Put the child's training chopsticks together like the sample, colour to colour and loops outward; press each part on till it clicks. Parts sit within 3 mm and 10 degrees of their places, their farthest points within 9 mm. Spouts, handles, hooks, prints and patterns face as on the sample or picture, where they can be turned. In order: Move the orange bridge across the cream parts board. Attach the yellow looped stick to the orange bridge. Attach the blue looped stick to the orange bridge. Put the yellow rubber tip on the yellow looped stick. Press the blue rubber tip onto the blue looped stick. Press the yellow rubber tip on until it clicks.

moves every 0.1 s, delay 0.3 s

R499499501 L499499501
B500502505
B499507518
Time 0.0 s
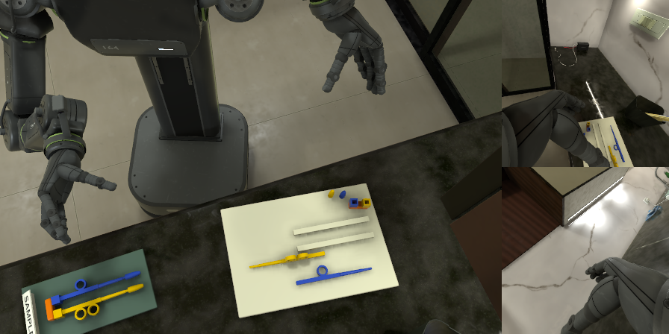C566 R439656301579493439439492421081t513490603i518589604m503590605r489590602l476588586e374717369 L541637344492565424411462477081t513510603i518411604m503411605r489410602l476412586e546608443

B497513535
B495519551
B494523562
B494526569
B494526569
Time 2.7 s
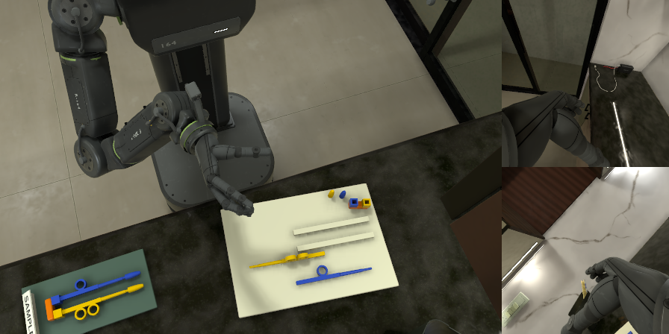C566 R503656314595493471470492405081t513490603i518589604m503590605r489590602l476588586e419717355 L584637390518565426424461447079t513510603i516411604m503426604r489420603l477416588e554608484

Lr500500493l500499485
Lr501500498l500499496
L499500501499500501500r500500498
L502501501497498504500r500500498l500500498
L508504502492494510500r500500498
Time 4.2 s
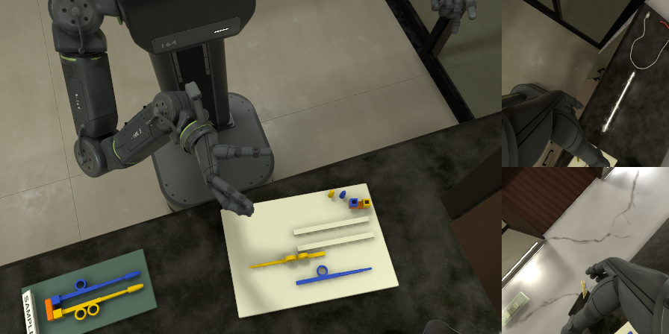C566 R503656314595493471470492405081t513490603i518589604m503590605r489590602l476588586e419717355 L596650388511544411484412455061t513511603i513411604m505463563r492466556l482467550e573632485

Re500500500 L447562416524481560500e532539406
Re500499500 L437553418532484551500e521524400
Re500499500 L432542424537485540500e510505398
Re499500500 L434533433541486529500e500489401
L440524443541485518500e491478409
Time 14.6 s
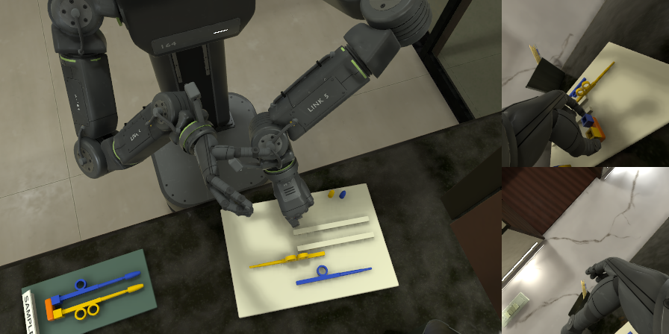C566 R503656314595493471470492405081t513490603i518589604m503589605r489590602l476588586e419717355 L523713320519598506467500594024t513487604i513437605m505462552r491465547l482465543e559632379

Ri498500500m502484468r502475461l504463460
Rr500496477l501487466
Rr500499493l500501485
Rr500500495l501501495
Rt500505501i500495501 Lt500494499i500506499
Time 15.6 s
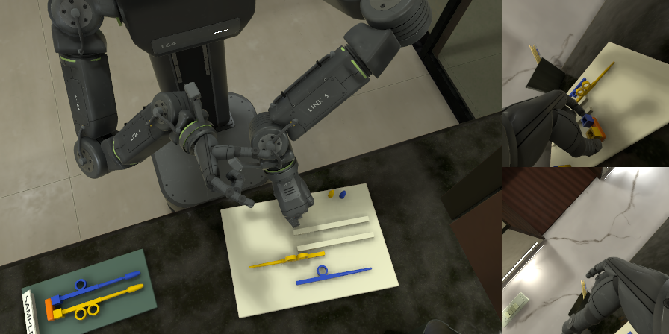C566 R503656314595493471470492405049t513497604i513581605m505537563r492534556l482533550e419717355 L523713320519598506467500594026t514488604i512437605m505462552r491464547l482465543e559632379

Rt500513500i500488500 Lt500506500i501493500m500501504r500501503l500501502
Rt500511500i500488500 Lt499504500i500493500m500502506l501502503
Rt500508500i500495500 Lm500501507r500502506l500501503
Rt500504500i500495500 Lm500500505r500500504
Rt500503500 Lm500500504r500500503l500500501
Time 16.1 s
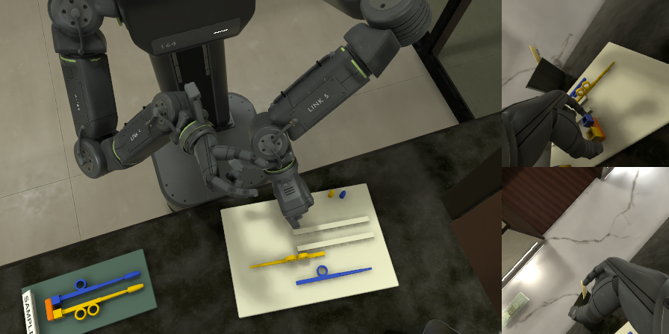C566 R503656314595493471470492405022t513515605i513562605m505537563r492534556l482533550e419717355 L523713320519598506467500594033t514492604i513431605m505463554r491465548l482466544e559632379

Rt500502499i500496499 Lr500500502l500500501
Rt501514496i502486496m500500498r500500498l500500499 Ll500500501
Rt500503499i500498499m500499500r500500499l501500500 Lm500500501r500500502l500500501
Rt501510498i501492498m500500498r500500498l500500499 Ll500500501
Rt499494502i498507502m500500501r500500501l500500501 Lr500500501l500500501
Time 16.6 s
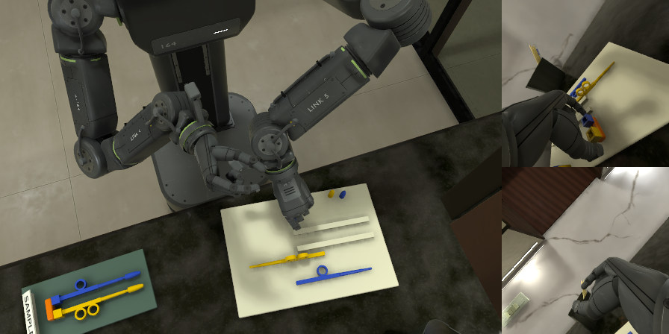C566 R503656314595493471470492405012t513521604i513556605m505537563r492534556l482533550e419717355 L523713320519598506467500594036t513494604i512428605m505464561r492465553l482467547e559632379

R499503497500499504500 L499494501r500501501l500500501
R498509489501496511500 L499487500l501500501
R497519478502493521500 L503477501499499502500l501501502
R497529468504490530500t500499500 L510468503497497504500e513484518
R499538462505487538500 L524461506493494509500e529484532
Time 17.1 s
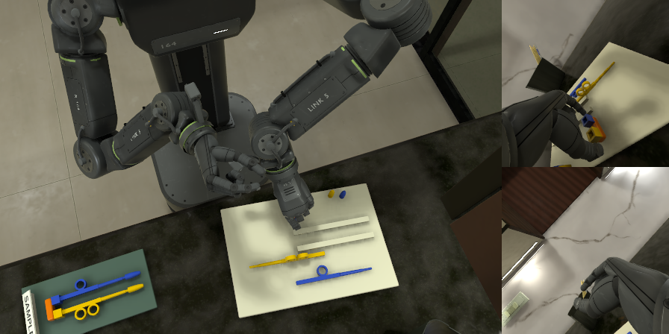C566 R503656314595493471471492405006t513526604i513552605m505537562r492533555l482533550e418717355 L523713320519598506467500594036t513494604i512428605m505464562r492466555l481466548e559632379

R504544460506486543500i500501500 L542459510489490515500e545489549
R511550464506485546500 L555461513486487519500e555499561
R522555471506484547500 L560465515485486521500e555507567
R531559480506484546500 L557469515486486520500e547513564
R539561489505485544500 L550473513487487518500e538516558
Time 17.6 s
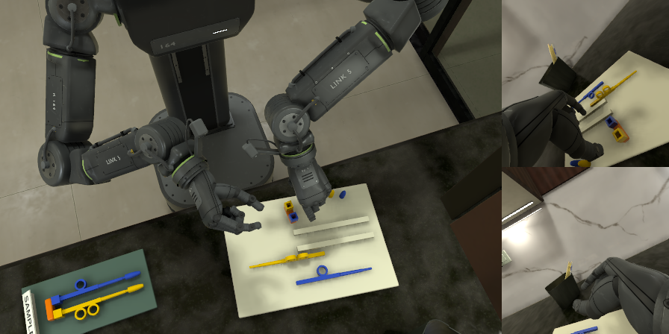C566 R504671301592537486490488401010t512523604i513555605m505537563r492534556l482533550e407705344 L530700321509600500461504592036t513494604i512428605m505464562r492466556l482467550e566627388

R539559496504487538500e546469482 L541478510489489515500e528515547
R535555500503490530500e542476489 L532483508491492512500e519513537
R525548501502494520500e532487495 L522487506494494508500
R515540501501497512500 L512492504
R508529501
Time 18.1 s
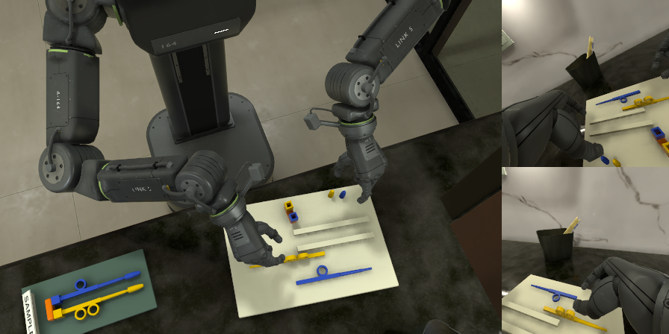C566 R515695295558581505514496401011t512523604i513555605m505537563r492534556l482533550e416690334 L549689325486597481444508582036t513494604i512428605m505464562r492466556l482467550e584631412

R503517501500499502500
hold
hold
hold
hold
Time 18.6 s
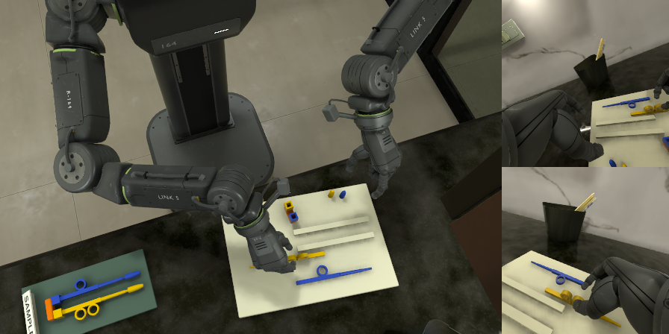C566 R521708295546588509519500402011t512523604i513555605m505537563r492534556l482533550e424688333 L554687326482596477440508580036t513494604i512428605m505464562r492466556l482467550e587633419

hold
hold
R498499502
hold
L498499501
R498499501
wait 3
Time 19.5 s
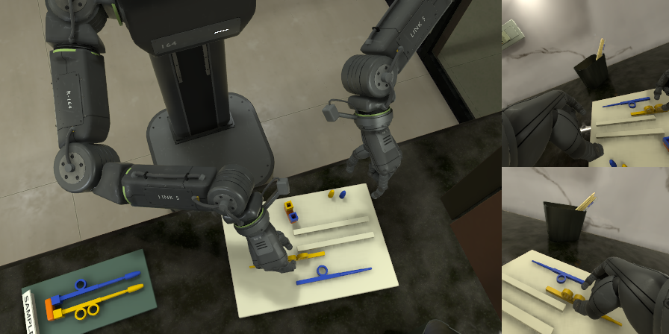C566 R521709296546588509519500402011t512523604i513555605m505537563r492534556l482533550e424688333 L554687326482596477440508580036t513494604i512428605m505464562r492466556l482467550e587633419

R499510500t500504500i500496500
R498520499
R498525499t500504500i500496500
R499522500t500504500i500496500
R499514501t500504500i500496500
Rt500504500i501496500
R499502501t500504500i501495500
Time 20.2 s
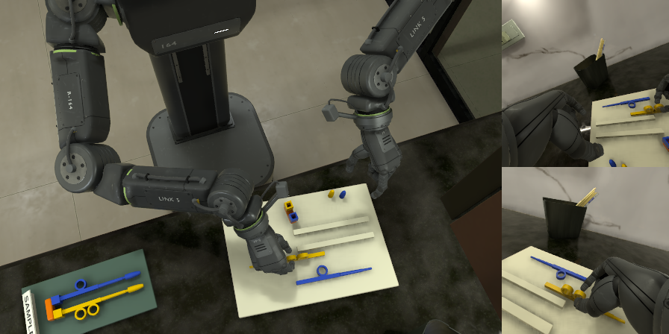C566 R520713296546588509519500402005t513526604i513552605m505537563r492534556l482533550e423690334 L554687326482596477440508580036t513494604i512428605m505464562r492466556l482467550e587633419

Rt500504500i500497500
Rt500503499i500497499r500500499
Rt500508497i501492496m500500498r500500498l500500498
Rt501512495i502487494m500500497r500500497l501500498
Ri502488495
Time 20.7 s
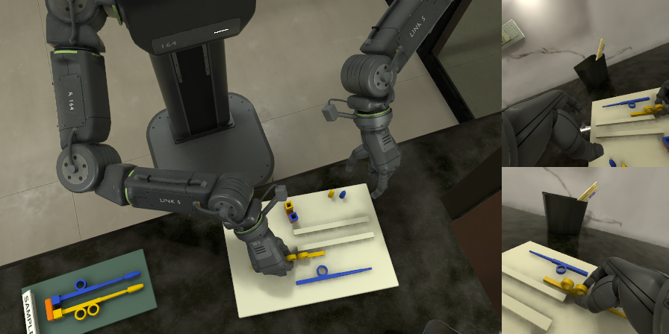C566 R520717296546588509519500402000t513530605i514548606m505537563r492534556l482533550e423692335 L554687326482596477440508580036t513494604i512428605m505464562r492466556l482467550e587633419

R499498500i502490496m500500497r500500498l501500498
R499490500t500507498i501494498m500500497r500500498
R499481502499499501500t500504499i501497499r500500498l500500498
R500475507493494504500m500500497r500500498l500500498
R500473513485488508500e497483492
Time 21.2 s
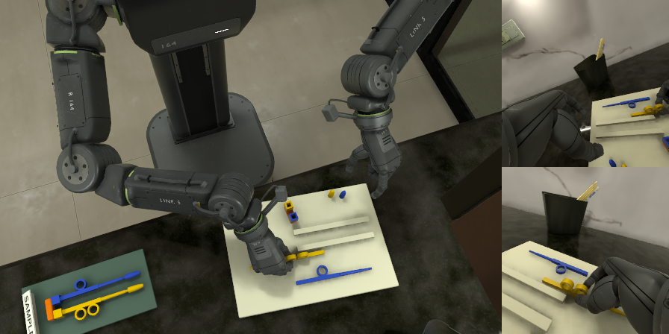C566 R520717295546588509519500402000t513531604i514546605m506537559r492533553l482533548e423692335 L554687326482596477440508580036t513494604i512428605m505464562r492466556l482467550e587633419

R500475519478481512500t501505498i500495498r500501499l500501499e495480491
R500477522473477515500
R500479523471474516500
R500481524471474517500
R500481525471473517500t501505499r500501499
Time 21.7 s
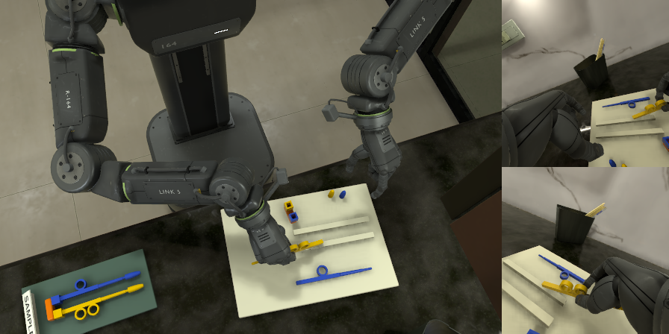C566 R520709298540592502529490405000t513531604i514547605m506537556r492533550l482533546e423687333 L554687326482596477440508580036t513494604i512428605m505464562r492466556l482467550e587633419

R500482525470474517500
R500482526470473517500
R499482526470473517500
R499482525470473517500e495474494
R498483525470474517500
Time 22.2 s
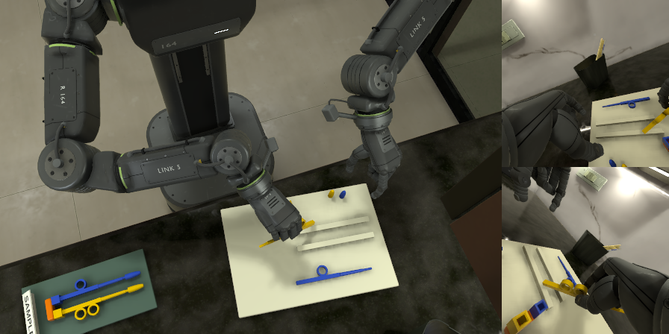C566 R520701307521594472566466433000t513531604i514547605m506537556r492535550l482534545e420680330 L554687326482596477440508580036t513494604i512428605m505464562r492466556l482467550e587633419

R498483525470474517500
R498484525471474517500
R498484524470474518500t501506498i501495499
R498485524470474518500i501496499
R497486523471474517500
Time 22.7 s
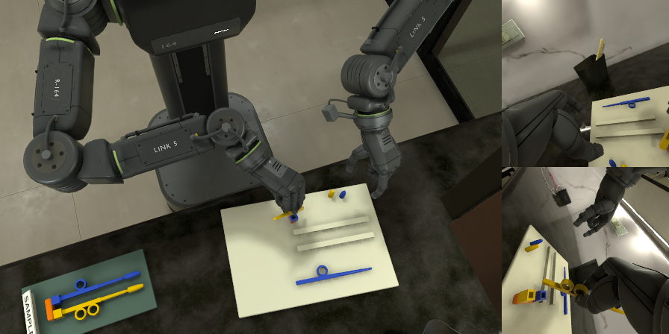C566 R520695315516582445589464472000t513531604i514547605m506537556r492535549l482534545e418671328 L554687326482596477440508580036t513494604i512428605m505464562r492466556l482467550e587633419

R497487521473475516500t500505499
R497490518476478514500i500495498e497473500
R498494514479481512500l500500499
R500504507486487508500t501505498
R501512500492493505500
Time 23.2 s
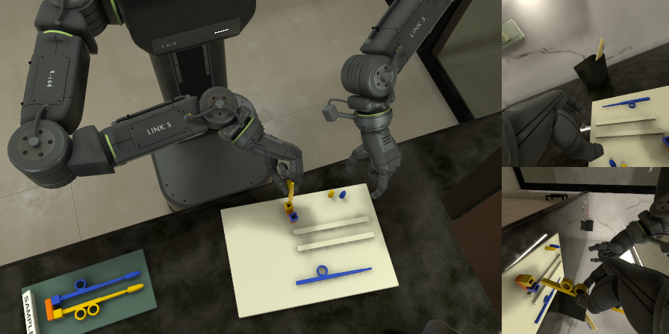C566 R520688324524557422597486520000t513531604i514548605m506537556r492535549l482534545e417661327 L554687326482596477440508580036t513494604i512428605m505464562r492466556l482467550e587633419

R501513497
R500508497499499501500
hold
R499500500
hold
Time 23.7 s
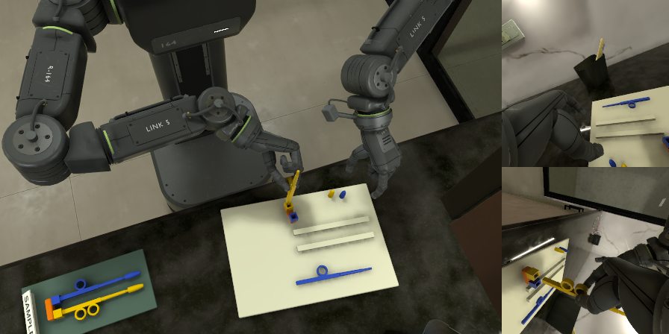C566 R520689325530547417594500534000t513531604i513547605m506537556r492535549l482534544e416657327 L554687326482596477440508580036t513494604i512428605m505464562r492466556l482467550e587633418

hold
R499500501
R499501501500499499500
R499503501500498498500
R498505501500497497500
R498506501500497497500
R498506501500498497500
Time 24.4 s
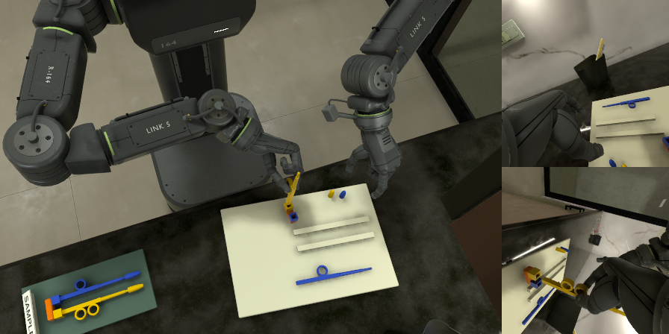C566 R520690325531547417594500535000t513531604i513547605m506537556r492535549l482534544e416657327 L554687326482596477440508580036t513494604i512428605m505464562r492466556l482467550e587633419

R499506501
R499506501500499499500
R499507501
R499506501
R499507501
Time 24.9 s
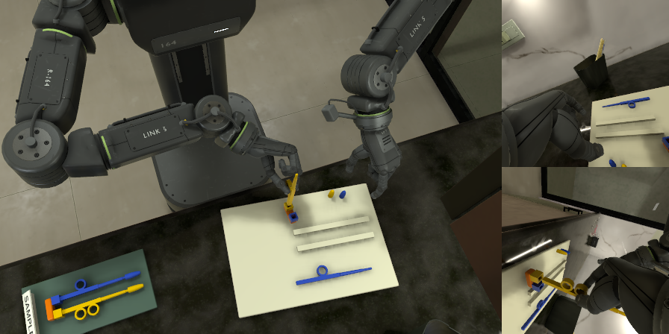C566 R520693325535546418592497538000t513531604i513547605m506537556r492535549l482534544e414661327 L554687326482596477440508580036t513494604i512428605m505464562r492466556l482467550e587633419

R499507501
R499507501
R499506500
R499506500
hold
